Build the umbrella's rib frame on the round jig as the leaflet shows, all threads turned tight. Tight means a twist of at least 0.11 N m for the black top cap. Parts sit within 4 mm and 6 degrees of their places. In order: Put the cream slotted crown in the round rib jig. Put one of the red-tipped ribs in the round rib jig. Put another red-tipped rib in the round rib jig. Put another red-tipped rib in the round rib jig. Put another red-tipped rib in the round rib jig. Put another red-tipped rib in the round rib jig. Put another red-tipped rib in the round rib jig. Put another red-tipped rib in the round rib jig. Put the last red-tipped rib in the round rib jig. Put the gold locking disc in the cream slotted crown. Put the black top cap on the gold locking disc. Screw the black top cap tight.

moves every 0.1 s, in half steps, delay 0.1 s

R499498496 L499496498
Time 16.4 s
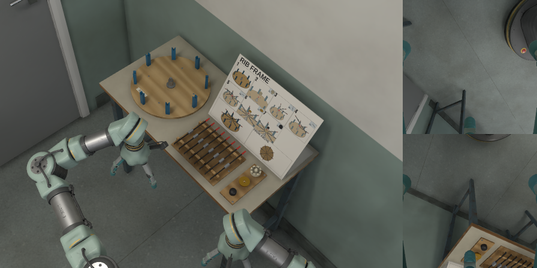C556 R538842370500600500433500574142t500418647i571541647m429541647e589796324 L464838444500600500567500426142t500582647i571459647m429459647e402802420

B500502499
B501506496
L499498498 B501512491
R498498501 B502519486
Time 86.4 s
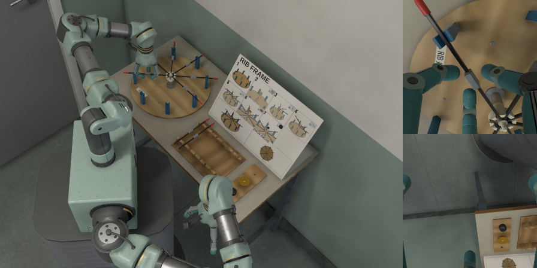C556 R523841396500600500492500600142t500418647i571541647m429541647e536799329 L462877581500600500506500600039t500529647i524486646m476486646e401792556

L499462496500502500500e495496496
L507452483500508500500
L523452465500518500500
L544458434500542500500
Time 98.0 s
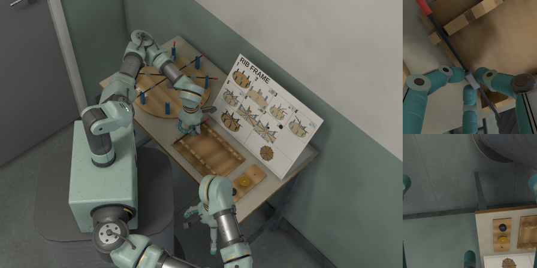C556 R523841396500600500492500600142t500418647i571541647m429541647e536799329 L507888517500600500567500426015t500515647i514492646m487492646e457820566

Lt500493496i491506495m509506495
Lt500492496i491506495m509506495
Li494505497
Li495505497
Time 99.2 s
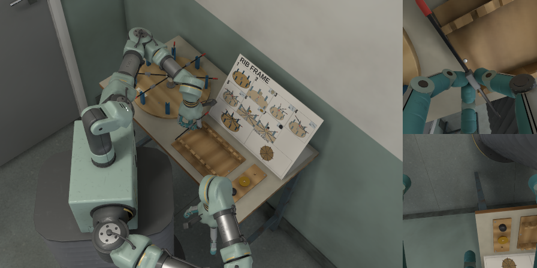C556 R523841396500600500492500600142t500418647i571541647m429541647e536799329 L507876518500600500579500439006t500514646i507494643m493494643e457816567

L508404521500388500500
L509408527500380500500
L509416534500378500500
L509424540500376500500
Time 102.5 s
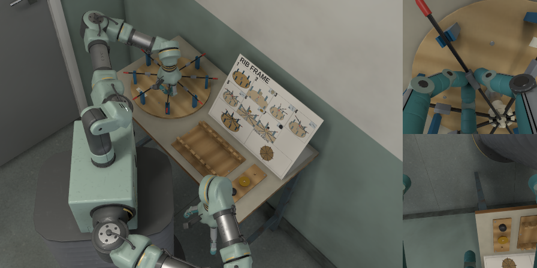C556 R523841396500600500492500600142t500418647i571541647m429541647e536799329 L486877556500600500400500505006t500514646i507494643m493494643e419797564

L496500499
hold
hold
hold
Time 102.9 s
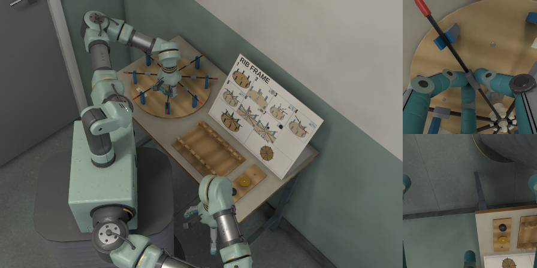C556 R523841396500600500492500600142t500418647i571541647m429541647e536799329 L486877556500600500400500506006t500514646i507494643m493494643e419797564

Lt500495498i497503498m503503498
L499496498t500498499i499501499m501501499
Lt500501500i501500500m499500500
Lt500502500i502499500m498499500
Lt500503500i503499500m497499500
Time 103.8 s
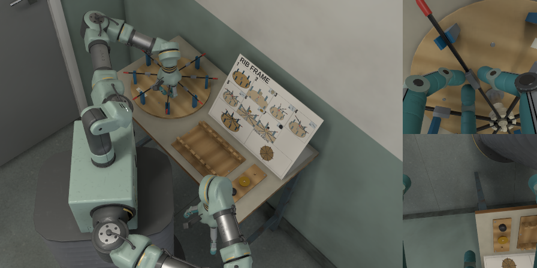C556 R523841396500600500492500600142t500418647i571541647m429541647e536799329 L486876556500600500400500505026t500525646i516489645m484489644e418796564

L521456471501508498500
L544464440500522500500i510495500m490495500
L566470415500538500500
L584480389500554500500m498499500
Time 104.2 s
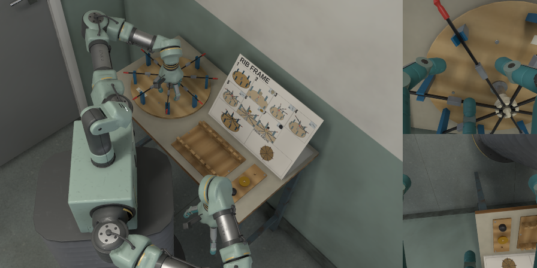C556 R523841396500600500492500600142t500418647i571541647m429541647e536799329 L490869550500600500401500513068t500543646i536479647m464479647e425798566

L591486378500566500500
L595494371500574500500
L595498371500580500500e674568494
L596502369501584498500e682560475
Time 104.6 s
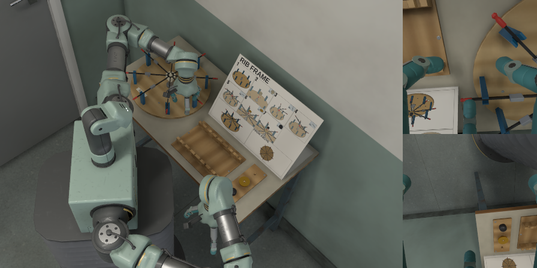C556 R523841396500600500492500600142t500418647i571541647m429541647e536799329 L506867530500600500413500549070t500543646i537478646m463478647e451808568

L595504371501588498500e680546460
L595508371501590498500
L595512371500590500500
L597514372500590500500
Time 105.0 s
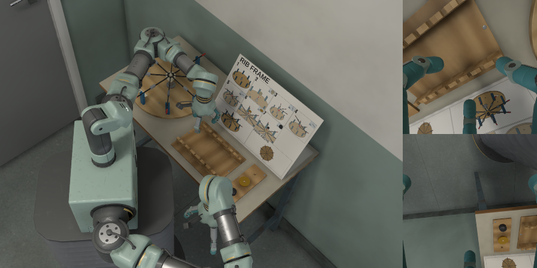C556 R523841396500600500492500600142t500418647i571541647m429541647e536799329 L523869509500600500449500586070t500543646i537478646m463478647e480816560

L595518371500588500500
L595522371501586498500
L593526373501582498500
L592530376499574498500
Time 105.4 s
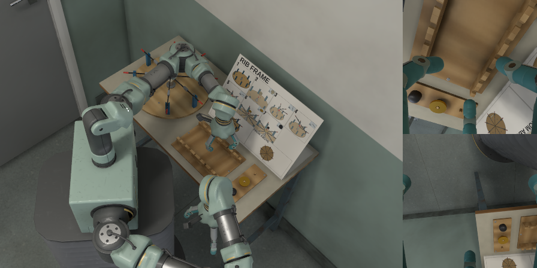C556 R523841396500600500492500600142t500418647i571541647m429541647e536799329 L540873487500600500498500600070t500543646i537478646m463478647e505818544

L587532384499566498500
L577534399498554499500
L561536418501542498500
L542534441501526498500
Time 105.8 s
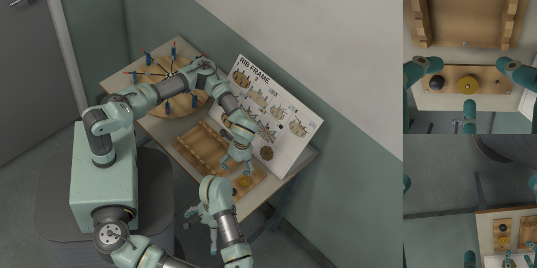C556 R523841395500600500492500600142t500418647i571541647m429541647e536799329 L555879468499600500536500593070t500543646i537478646m463478647e520820527

L525530463
hold
L504508495
hold
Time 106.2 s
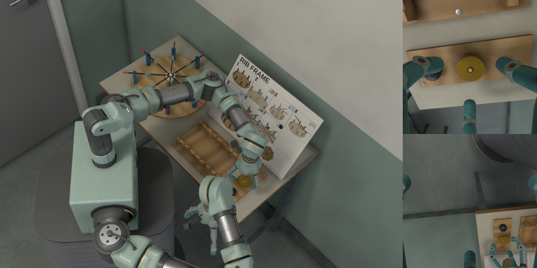C556 R523841395500600500492500600142t500418647i571541647m429541647e536799329 L559884462500600500543500590070t500543646i537478646m463478647e522822521

L498498499
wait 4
L497498503
hold
hold
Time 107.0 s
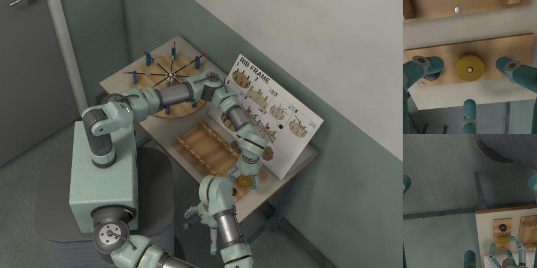C556 R523841395500600500492500600142t500418647i571541647m429541647e536799329 L559884462500600500543500590070t500543646i537478646m463478647e522822522

hold
L496516499t500496500i497502500m504502500
L496532499t500488500i490506500m510506500
L496538499t500488500i490506500m510506500
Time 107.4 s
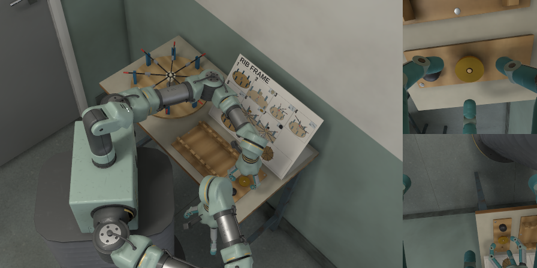C556 R523841395500600500492500600142t500418647i571541647m429541647e536799329 L559885462500600500543500590066t500541647i536479646m464479647e522823522

L498530499t500488500i490506500m510506500
Lt500499500i498501500m502501500
L498506499t500495499i494504498m507504498
Lt500496500i496502500m504503500
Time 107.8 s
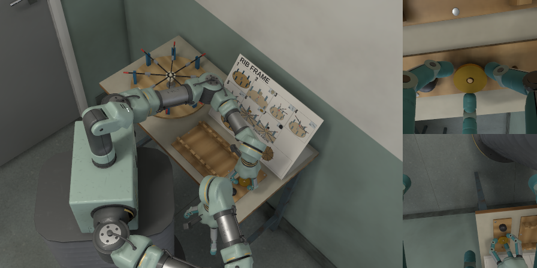C556 R523841395500600500492500600142t500418647i571541647m429541647e536799329 L559890462500600500543500590044t500530647i527485646m474485647e522826521

Lt500496500
Lt500501500i500500501m500500501
Lt500496498i495503498m506503497
Lt500492497i490506496m511506495
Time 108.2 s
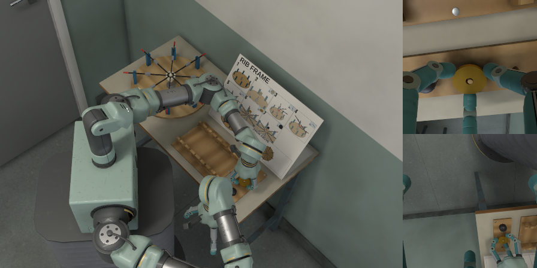C556 R523841395500600500492500600142t500418647i571541647m429541647e536799329 L559890462500600500543500590039t500528646i524486647m476486647e522826521

L498496501t500490496i487507494m513507494
L498482501
L495468505
L486456521i489507495
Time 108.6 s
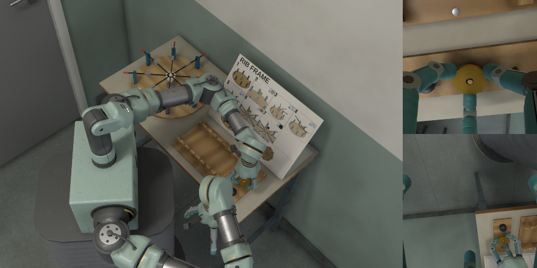C556 R523841395500600500492500600142t500418647i571541647m429541647e536799329 L559889462500600500543500590035t500526646i523487646m478487646e522825522

L471452544
L451450577
L434450606
L422452625
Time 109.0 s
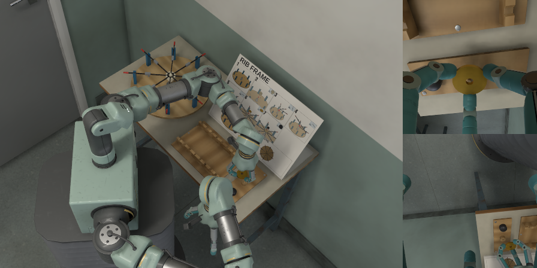C556 R523841395500600500492500600142t500418647i571541647m429541647e536799329 L554882470501600500543499590035t500526646i523487646m478487646e515820533

L416456632
L414460633499500502500
L413464635
L413468635
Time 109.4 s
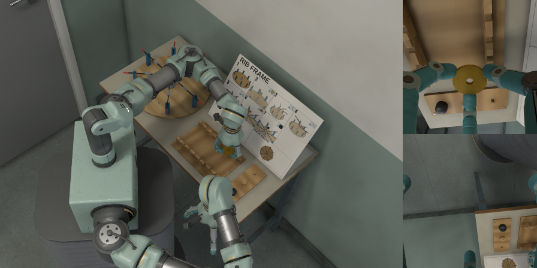C556 R523841396500600500492500600142t500418647i571541647m429541647e536799329 L540875493501600500543500590035t500526646i523487646m478487646e496814552

L413470635
L413474635
L413474635
L413478635
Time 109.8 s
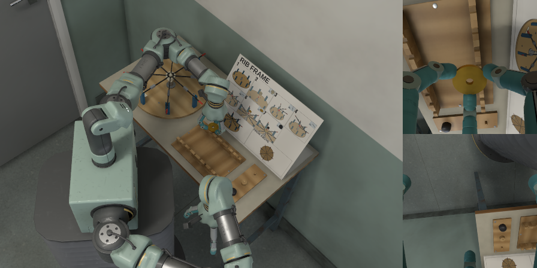C556 R523841396500600500492500600142t500418647i571541647m429541647e536799329 L526870516500600500543500590035t500526646i523487646m478487646e469809564

L413478635
L413482635
L413484637
L413488637
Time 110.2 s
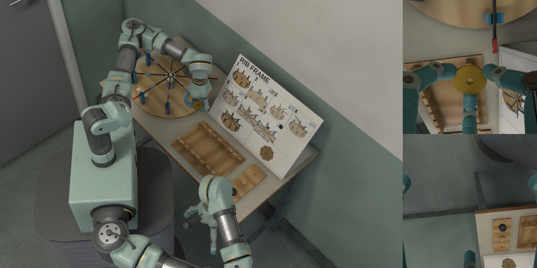C556 R523841396500600500492500600142t500418647i571541647m429541647e536799329 L511867540500600499543501590035t500526646i523487646m478487646e443805568

L413490637
L414496633e402488486
L417500630e419492485
L428506614e437498486
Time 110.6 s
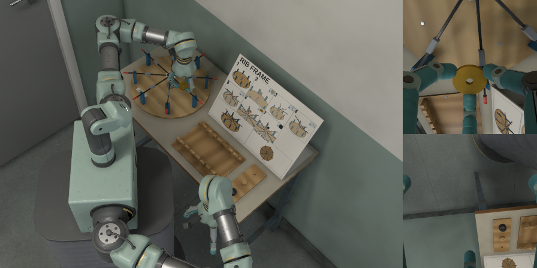C556 R523841396500600500492500600142t500418647i571541647m429541647e536799329 L497866563500600499543501590035t500526646i523487646m478487646e424803566

L439510595
L456514566
L471516542
L484512520
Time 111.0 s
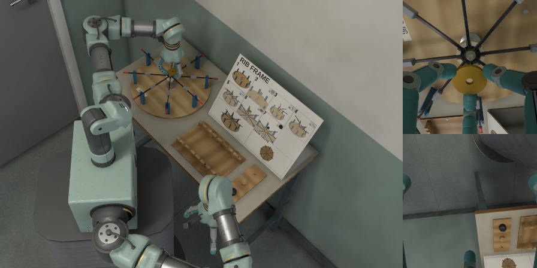C556 R523841396500600500492500600142t500418647i571541647m429541647e536799329 L487868579500600499543501590035t500526646i523487646m478487646e418802564

hold
hold
hold
L499496498
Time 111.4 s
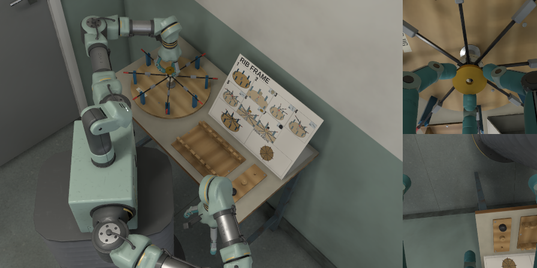C556 R523841396500600500492500600142t500418647i571541647m429541647e536799329 L486870581500600500543500590035t500526646i523487646m478487646e418802564

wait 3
L499496496
hold
L499496496
hold
hold
L499500498
